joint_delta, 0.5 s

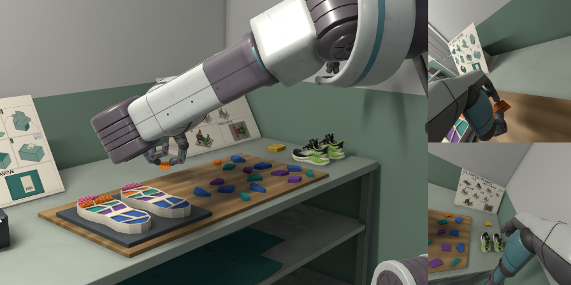R joints 72 48 -49 120 -130 96 -125, 651 -183 333, 0 0 -100, 100 0 0, 119, tips 21 -14 152, 30 130 154, 6 130 155. L joints 56 45 -55 98 26 -108 107, 690 360 72, 0 1 -100, -31 -95 -1, 11, tips 24 -35 134, 26 -79 136, 9 -54 82. Torso joints 556. Base. Camera -872 719 539, 92 -30 -24, -31 -95 0

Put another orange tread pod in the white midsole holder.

R500500499499499500499500 L405749503666561794310489t500494498i501507498m500499498 B500500500
